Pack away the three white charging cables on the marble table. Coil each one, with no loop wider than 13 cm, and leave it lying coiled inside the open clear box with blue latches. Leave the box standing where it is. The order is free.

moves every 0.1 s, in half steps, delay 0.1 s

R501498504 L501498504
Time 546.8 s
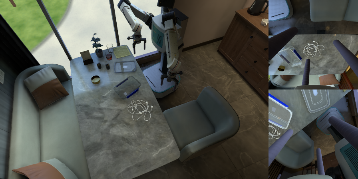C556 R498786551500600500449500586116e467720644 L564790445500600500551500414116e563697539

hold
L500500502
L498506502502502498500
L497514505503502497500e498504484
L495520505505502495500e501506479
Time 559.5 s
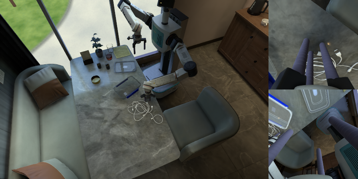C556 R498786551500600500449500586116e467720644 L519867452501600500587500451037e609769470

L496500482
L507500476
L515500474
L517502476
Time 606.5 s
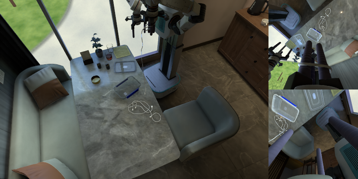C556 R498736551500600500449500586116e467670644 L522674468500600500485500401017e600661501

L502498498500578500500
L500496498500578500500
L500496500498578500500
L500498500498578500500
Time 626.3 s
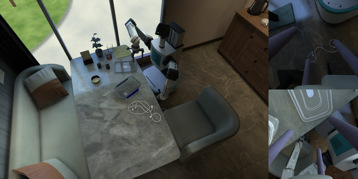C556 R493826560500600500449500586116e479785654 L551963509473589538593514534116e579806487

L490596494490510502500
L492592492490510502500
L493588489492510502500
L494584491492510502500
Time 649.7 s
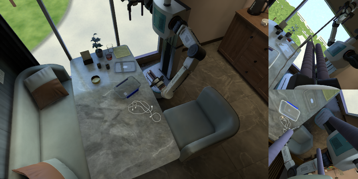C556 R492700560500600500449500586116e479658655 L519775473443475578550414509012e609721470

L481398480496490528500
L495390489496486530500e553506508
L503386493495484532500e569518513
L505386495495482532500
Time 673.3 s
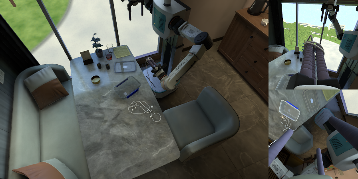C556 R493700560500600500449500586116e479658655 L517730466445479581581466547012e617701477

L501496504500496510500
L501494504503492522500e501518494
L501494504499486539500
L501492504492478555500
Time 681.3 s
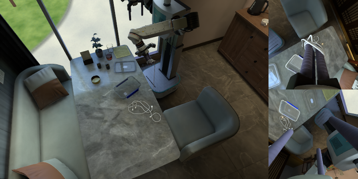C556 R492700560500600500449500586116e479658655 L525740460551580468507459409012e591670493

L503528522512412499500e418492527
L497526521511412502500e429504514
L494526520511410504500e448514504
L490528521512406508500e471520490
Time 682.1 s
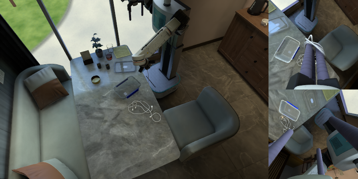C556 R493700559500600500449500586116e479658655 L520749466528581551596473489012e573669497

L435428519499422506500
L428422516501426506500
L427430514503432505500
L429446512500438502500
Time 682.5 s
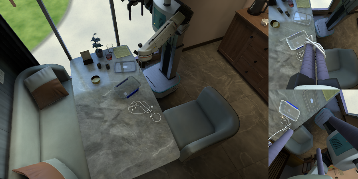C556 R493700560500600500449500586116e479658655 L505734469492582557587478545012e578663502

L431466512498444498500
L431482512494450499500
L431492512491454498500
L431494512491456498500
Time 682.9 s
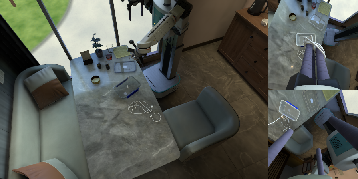C556 R493700559500600500449500586116e479658655 L489728471470583547561478577012e577657510

L431498512492456502500
L433498511495456503500
L433496511497456503500
L432496509497454505500
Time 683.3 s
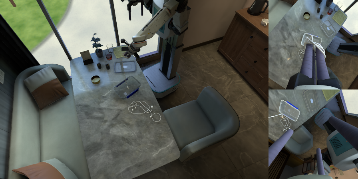C556 R492700560500600500449500586116e479658655 L474728473457585531531482593012e570653521

L434496509498456509500
L443496511498462509500
L455496508500472508500
L473496506501482506500
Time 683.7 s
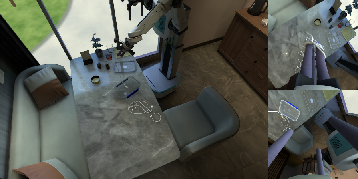C556 R492700560500600500449500586116e479658654 L460727474445582515502483599012e564650531

L486498503501490504500
L497498503
hold
hold
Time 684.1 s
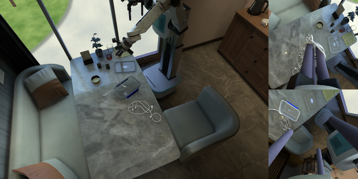C556 R492700560500600500449500586116e479658655 L457727474442581512496483598012e562650534

hold
hold
hold
hold
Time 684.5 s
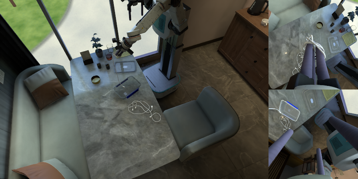C556 R492700560500600500449500586116e479658655 L457727475443581512496483598012e562650534

hold
hold
hold
hold
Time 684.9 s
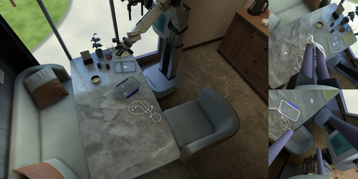C556 R492700560500600500449500586116e479658655 L457727474443581512496483598012e562650534

hold
hold
hold
hold
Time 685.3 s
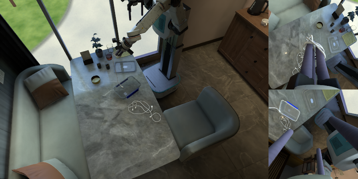C556 R492700560500600500449500586116e479658655 L457727474443581512496483598012e562650534

hold
hold
hold
hold
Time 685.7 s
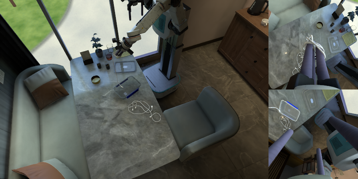C556 R492700560500600500449500586116e479658655 L457727474443581512496483598012e562650534

hold
hold
hold
hold
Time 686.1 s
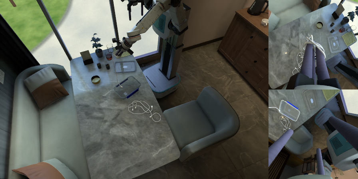C556 R492700560500600500449500586116e479658655 L457727474443581512496483598012e562650534

hold
hold
hold
hold
L501512504
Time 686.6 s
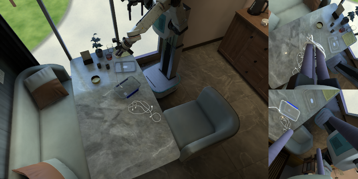C556 R492700560500600500449500586116e479658655 L457727474443581512496483598012e562650534

L501528504
L500550502500498500500
L500566502
L501578504e477518481
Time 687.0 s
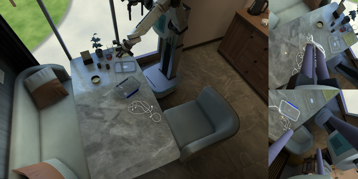C556 R493700560500600500449500586116e479658655 L457734475443581512496483598012e561651533

L503580503e476520477
L503578503e477522472
L501570504e479522472
L502554502e483520477
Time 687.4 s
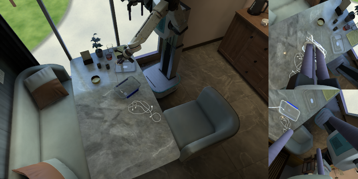C556 R492700560500600500449500586116e479658655 L456752475443581512496483598012e558655528

L502540502e484518483
L496538501498500498500
L488546501499500494500
L479552497498500490500
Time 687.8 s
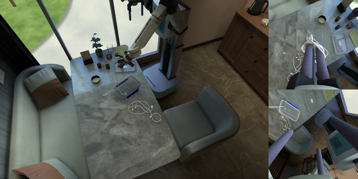C556 R493700560500600500449500586116e479658655 L456763474443581511496483598012e554658524

L474554494497500486500
L472554492496500480500
L472552496493508479500
L481552515489546480500
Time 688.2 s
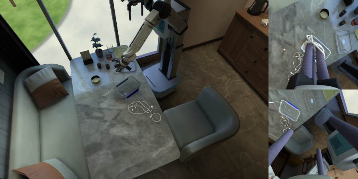C556 R492700560500600500449500586116e479658654 L451775472452587510494485599012e542667524

L493552530490586482500
L508554535488604484500
L520554534487606487500e460566476
L528552533488606491500e463558490
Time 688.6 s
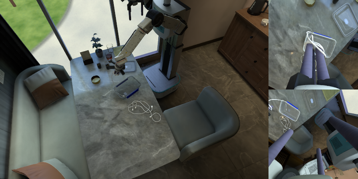C556 R492700560500600500449500586116e479658655 L448788477475594522546491588012e532680519

L531550530488608494500
L534550523493606497500
L537548516498602498500
L538548506500600500500
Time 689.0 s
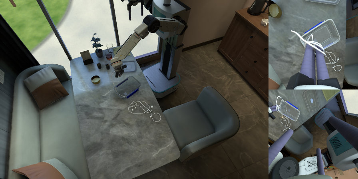C556 R492700560500600500449500586116e479658655 L454800483500597525596493527012e526690517

L539548499500598502500
L536548494500596500500
L532546489498594500500
L529544485498594500500
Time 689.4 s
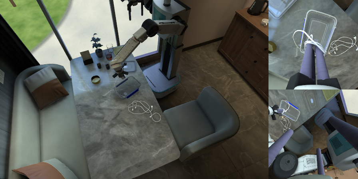C556 R492700560500600500449500586116e479658655 L462811483517597518588493453012e524696514

L526544480500594500500
L521544475500594502500
L514542472499592504500
L510544471499590506500
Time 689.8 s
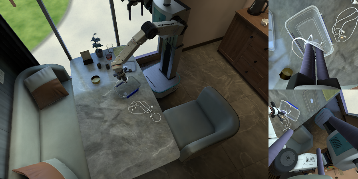C556 R492700560500600500449500586116e479658655 L468822478524597502535494407012e523700513

L504542470502590508500
L498540472504588509500
L494540473504586509500
L487540478506582509500
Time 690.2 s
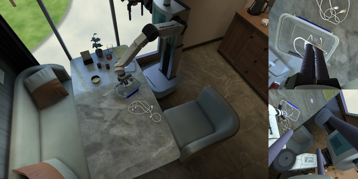C556 R492700560500600500449500586116e479658655 L468832471516598490468495406012e525703508

L482538484508580508500
L479536490510580506500
L479536499511578504500
L479536505511576504500
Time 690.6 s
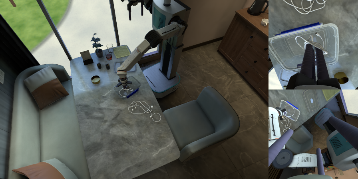C556 R492700560500600500449500586116e479658655 L464841467504599490418498442012e530710499

L480536511509578502500
L481534517508582500500
L486532522506584501500
L492530520504584499500
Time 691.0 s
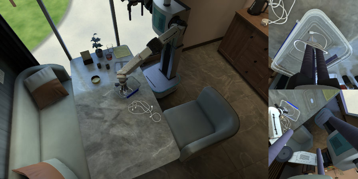C556 R493700560500600500449500586116e479658655 L460850469500600497400500499012e533723493

L497530521504586499500e504556491
L500526516502586500500e506552492
L505524513500586500500e506544492
L505520511500586500500
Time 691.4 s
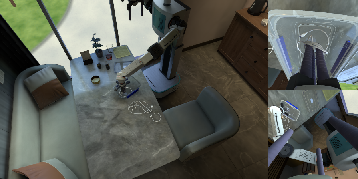C556 R492700560500600500449500586116e479658655 L459857472500600500420500561012e535733490

L504520509500586500500
L502514508500586500500
L503514505500564500500e510534498
L505512503500528500500e510532498
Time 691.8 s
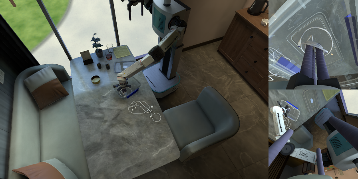C556 R493700560500600500449500586116e479658655 L459862474500600500474500597012e537739489

L502508502e504526501
Le499514504
hold
hold
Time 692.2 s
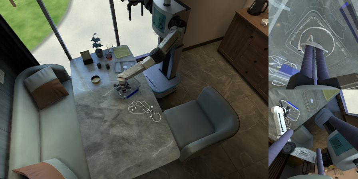C556 R493700560500600500449500586116e479658655 L459864474500600500486500599012e539743488

L500496502500504500500
L497496503500512500500
L493496504500522500500
L489496505498526500500
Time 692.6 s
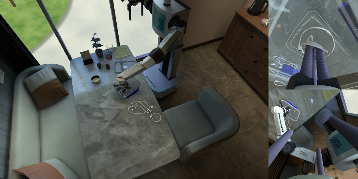C556 R493700560500600500449500586116e479658655 L459864474500600500491500600012e539743488

L487496505498528502500e499528504
L489496505500524502500e510546500
L497498503500516500500e512550499
L498498502500508500500e511540502
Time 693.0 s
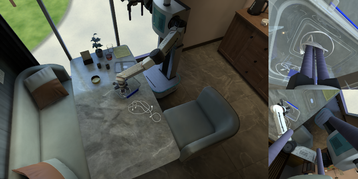C556 R492700560500600500449500586116e479658655 L456864475500600500511500599012e540748488

L500496500500506500500e507536503
L497496505500508500500e508538506
L492496512500508500500e509550512
L492496512498508502500e511558512
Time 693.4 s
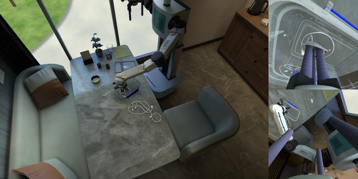C556 R493700560500600500449500586116e479658655 L455863475500600501517499598012e543756488

L500498500498506500500e514558515
L506498490498502500514e509548514
L505498493e502524510
Le495508505
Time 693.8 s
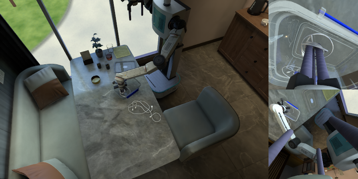C556 R492700560500600500449500586116e479658655 L455863475500600500521500598013e547767490

L500496502
hold
hold
hold
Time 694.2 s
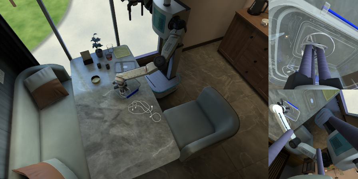C556 R492700560500600500449500586116e479658655 L455863474500600500521500598017e548768490

hold
hold
hold
hold
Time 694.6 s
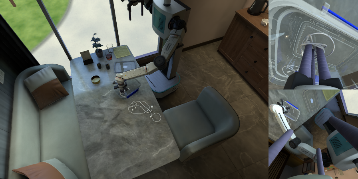C556 R493700560500600500449500586116e479658655 L455863474500600500521500598017e548768490

hold
hold
hold
hold
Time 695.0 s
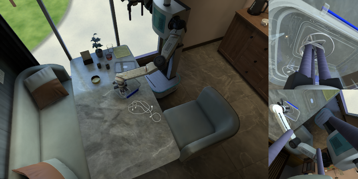C556 R493700560500600500449500586116e479658655 L455863474500600500521500598017e548768490

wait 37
L501496504
hold
L502494502
hold
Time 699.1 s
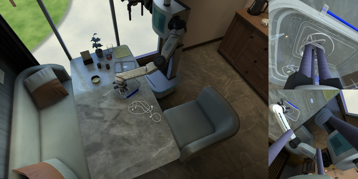C556 R493700560500600500449500586116e479658655 L455863474500600500521500598017e548768490

hold
L501498504
hold
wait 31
L500496502500492500495
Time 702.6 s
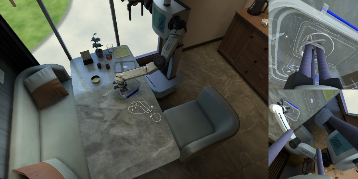C556 R493700560500600500449500586116e479658655 L455863474500600500521500598017e548768490

L502496502500478500500
L503496503500458500500
L503496503500440500500
L503496503500428500500e486482501
